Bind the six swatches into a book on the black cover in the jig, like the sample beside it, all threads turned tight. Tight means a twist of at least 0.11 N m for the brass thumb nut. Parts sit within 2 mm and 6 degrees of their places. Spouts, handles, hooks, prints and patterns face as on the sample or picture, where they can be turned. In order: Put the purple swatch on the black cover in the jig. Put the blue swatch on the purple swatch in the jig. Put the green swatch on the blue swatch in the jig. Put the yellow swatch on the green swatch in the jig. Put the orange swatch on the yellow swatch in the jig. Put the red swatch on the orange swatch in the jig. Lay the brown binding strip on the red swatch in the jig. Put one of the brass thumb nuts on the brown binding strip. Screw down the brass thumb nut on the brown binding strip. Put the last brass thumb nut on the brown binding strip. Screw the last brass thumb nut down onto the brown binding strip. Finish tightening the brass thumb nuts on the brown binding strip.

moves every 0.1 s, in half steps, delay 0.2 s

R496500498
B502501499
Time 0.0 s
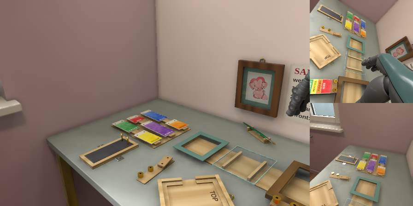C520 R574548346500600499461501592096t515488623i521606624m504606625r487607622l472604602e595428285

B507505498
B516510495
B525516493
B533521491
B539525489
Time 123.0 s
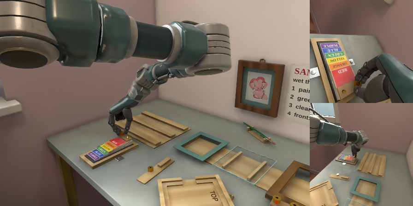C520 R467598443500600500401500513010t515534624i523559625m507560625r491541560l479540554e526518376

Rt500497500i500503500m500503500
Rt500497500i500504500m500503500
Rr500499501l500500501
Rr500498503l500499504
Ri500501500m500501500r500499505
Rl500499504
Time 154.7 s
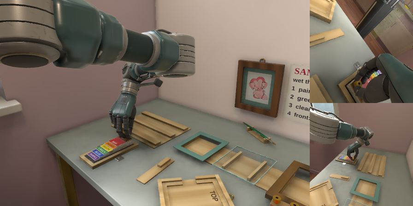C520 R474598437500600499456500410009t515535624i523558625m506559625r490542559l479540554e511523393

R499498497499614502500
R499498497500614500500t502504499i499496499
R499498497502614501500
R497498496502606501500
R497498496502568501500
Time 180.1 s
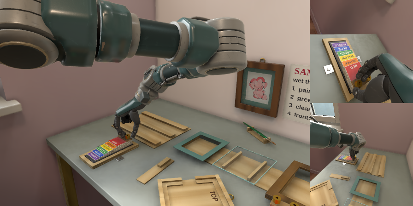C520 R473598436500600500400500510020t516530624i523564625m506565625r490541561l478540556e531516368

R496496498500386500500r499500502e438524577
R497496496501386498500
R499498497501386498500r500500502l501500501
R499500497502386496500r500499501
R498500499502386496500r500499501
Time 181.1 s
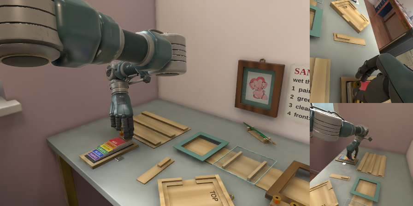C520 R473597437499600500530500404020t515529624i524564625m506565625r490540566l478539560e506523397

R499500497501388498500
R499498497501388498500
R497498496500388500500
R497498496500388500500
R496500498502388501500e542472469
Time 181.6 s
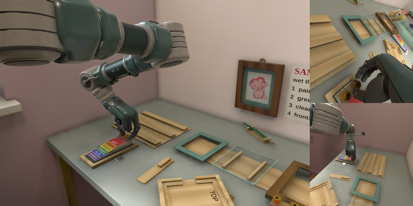C520 R473597437500600500596500473020t515529624i524564625m506565625r490540566l478539560e507518399

R497500496503388499500
R497498496503388499500
R500498496502388501500
R499498497502388501500
R501498498502388501500
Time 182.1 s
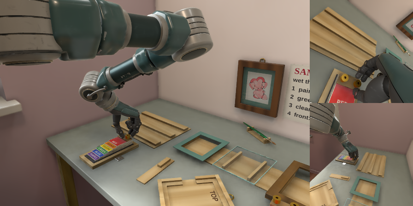C520 R472597437500600500576500565020t515529624i524564625m506565625r490540566l478539560e518511390

R501498498502388501500
R502498496502392501500t500501500i500498500m500497500
R503498499504426502500t500504500i500495500m500495500
R502502501i500495500m500495500
Rt499504500m500501500
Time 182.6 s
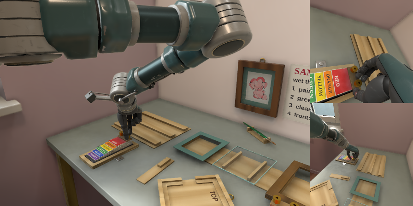C520 R472597436501600499490501600018t515530624i524563625m506563626r490540566l478539560e531506370

Rt499500500m500499500
R498500499t500504499i499498499m500497499r500500498l501500498
R499500497500506500500t500502499m500497499r500500497
R499502497498540499500t500503499i500498499m500497499l501500497
R498502499498580499500r500500497
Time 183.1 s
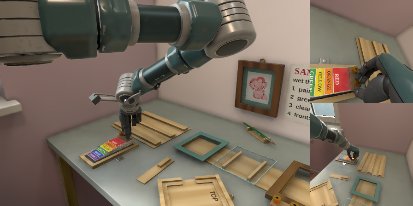C520 R472598436500600500485500599011t515533624i524559625m506559625r490540565l479539559e532506368

R496502500500606500500i500498500r500501498l500501498e460522569
R497502501500614500500r500501498
R498500499498614499500t503504499l500501499
R498500499496614498500t504505499r500501498l500500499e435522578
R498500499499614497500t504506499m500497499l500500499
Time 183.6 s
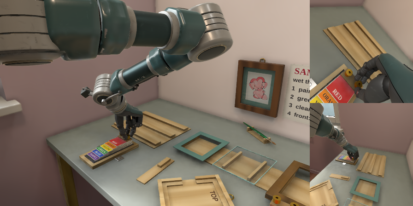C520 R472598437499600500556500583011t513533624i524557625m506559625r490541561l479540556e525510380

R498498499499614497500l500500499
R499498497498616499500t503505499m500496498
R499498497497616501500t501504499r500500499l500500499
R499498497497614501500i500499499m499495498
R501498498497612501500
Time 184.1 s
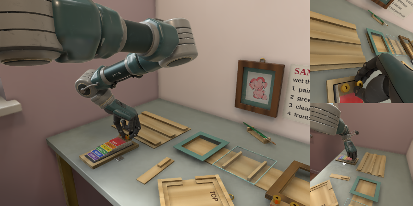C520 R473598437500600501600500498010t515534624i524557625m507560626r490541560l478540554e511516395

R501498498498612499500e476506517
R499498497498612499500t502503499
R498498499500612500500i500500501m500496499
R500498496499614502500m500497499r500500501l501500501
R502498496499614502500
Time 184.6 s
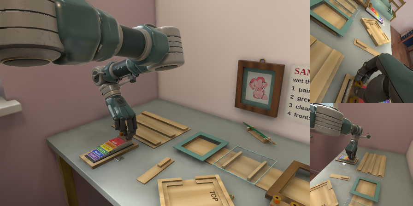C520 R473598437500600500553500415009t515534624i524557624m506559625r490541559l478540554e504520400

R500498496499612502500e530504475
R499498497500612500500m500496498
R500498496500612500500t501504499i499499499
R500498496499612502500t501505499i499498499m500495498l500500499
R499496497499612502500r500500499
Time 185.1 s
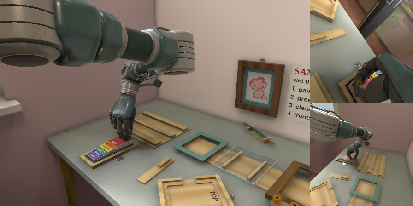C520 R474598437500600500458500409010t515534624i524557625m506560626r490541560l479540555e510522394

R501498498499614502500
R499498497500614500500i500501500
R499498497500612500500
R498498499500608500500i500501500
R499498497500574500500t502504499i500499500
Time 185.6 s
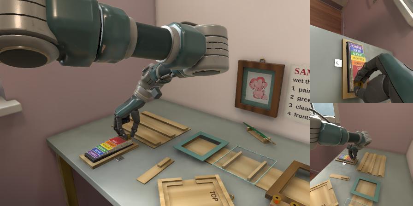C520 R473598436500600500401500485009t515534624i523556625m507560626r490541559l479540554e525519377

R497498496502532501500
hold
hold
hold
Rt501502500m500497499
Rt500501500i500499500m500499500
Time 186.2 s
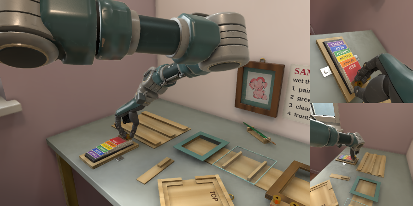C520 R473598436500600500404500527009t515534624i524556625m507560626r490541559l479540554e531514368

R499498497t500499500i500501500m500501500
Rt500499500i500502500m500502500
Rt500498500i500503500m500502500
Rt500497500i500503500m500503500
Rt500498500i500504500
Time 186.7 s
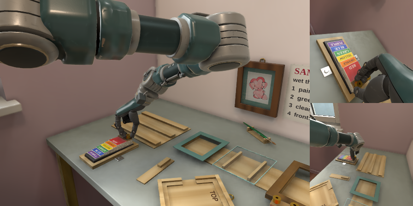C520 R473598436500600500404500527013t514532624i524558625m507562626r490541559l479540554e531514368

hold
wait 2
Ri500499500
Ri500501500m500501499r500500502l500500501
R497498496500480500500i500502500m500500499l500500502
R497496496501438498500
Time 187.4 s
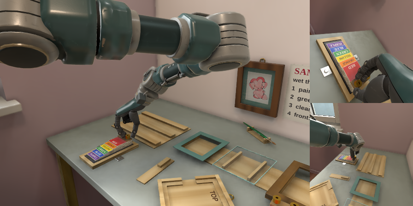C520 R473598436500600500404500527018t514530624i524562625m507565626r490541559l479540554e531513368

R498494499501404498500t501499500r500500502l500500502
R497494501500388500500
R498496499500386500500r500500502l500500502
R498496499502386501500r500500502
R498498499503386499500l500500502
